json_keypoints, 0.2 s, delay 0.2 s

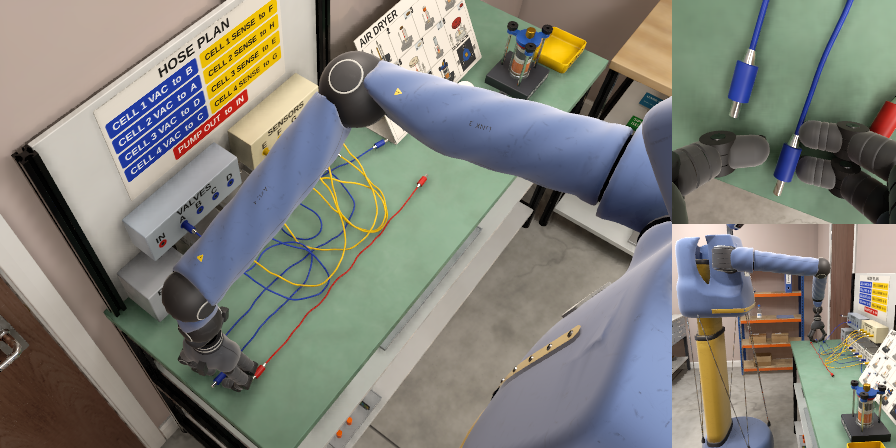R 636 266 2, 1 0 -100, -89 -46 0, 21, tips 0 -23 158, 15 20 159, -15 20 159. Base. Camera 115 464 1319, 39 -40 -83, -72 -70 0
{"arm": {"points": [634.8, 266.0, 121.5, 653.6, 275.0, 1.6, 617.5, 256.4, 1.4], "thumb": [0.0, -22.8, 158.1], "index": [15.2, 20.4, 159.3], "middle": [-15.2, 20.4, 159.3]}, "base": [0.0, 0.0, 0.000]}

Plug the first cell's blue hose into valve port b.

{"arm": {"points": [631.6, 264.3, 120.4, 650.8, 273.5, 0.5, 613.9, 254.5, 0.3], "thumb": [0.0, -22.7, 158.4], "index": [15.2, 20.8, 159.8], "middle": [-15.2, 20.7, 159.8]}, "base": [0.1, 0.0, 0.000]}
